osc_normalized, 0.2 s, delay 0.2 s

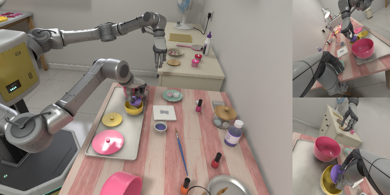R 688 73 78, 0 0 -100, 50 87 0, 2, tips 18 38 122, 19 63 123, 7 49 67, -11 46 60. L 734 369 132, -1 0 -100, -41 91 0, 39, tips 14 -23 134, 26 -78 135, 7 -78 135, -11 -43 72. Base. Camera 890 -590 608, -17 78 -60, 97 24 3

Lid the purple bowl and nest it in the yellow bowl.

[-0.001, 0.005, -0.066, 0.000, 0.000, 0.000, 1.00, 0.000, 0.000, 0.000, 0.000, 0.000, 0.000, 0.000, 0.000, 0.000, 0.000, 0.000, 0.000, 0.000, 0.000, 0.000, 0.000, 0.000, 0.000, 0.24, 0.000, 0.000, 0.000, 0.000, 0.000, 0.000, 0.000, 0.000, 0.000, 0.000, 0.000, 0.000, 0.000, 0.000, 0.000]
